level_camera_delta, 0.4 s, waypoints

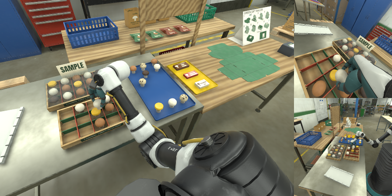R -226 514 448, -14 97 -21, -83 0 56, 24, tips 15 19 124, 15 73 125, 6 43 67, -9 41 60, -21 41 53. Base. Head -43 46. Camera 1471, 1 73 68, 100 -2 0

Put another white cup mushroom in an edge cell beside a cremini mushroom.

R447499400500468500486t501505499i501494499m500500500r500500500l500500500 E501500
